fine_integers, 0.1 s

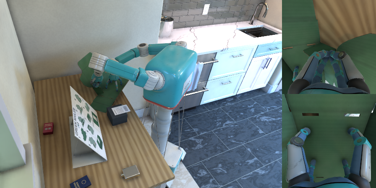R 461 52 814, 0 0 -100, -84 55 0, 119, tips 0 -66 123, 66 0 123, 0 66 123, -66 0 123. L 514 221 894, 27 -2 -96, 57 81 14, 2, tips 0 8 124, 5 0 122, 0 -8 124, -6 0 125. Base. Camera -376 1232 1870, 35 -71 -62, -87 -49 7
46127,5214,81365,14977,-27612,-46,11916,0,-6632,12310,6630,0,12293,0,6624,12329,-6587,0,12301,51410,22064,89421,8879,27322,914,237,0,763,12381,506,0,12228,0,-813,12369,-632,0,12463,0,0,0

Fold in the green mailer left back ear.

46112,5048,80346,14836,-27625,-65,11645,0,-6618,12358,6521,0,12281,0,6499,12383,-6316,0,12393,48806,21638,88393,8872,27213,1146,0,0,364,12081,137,0,11995,0,-87,12003,171,0,12058,31,0,-4
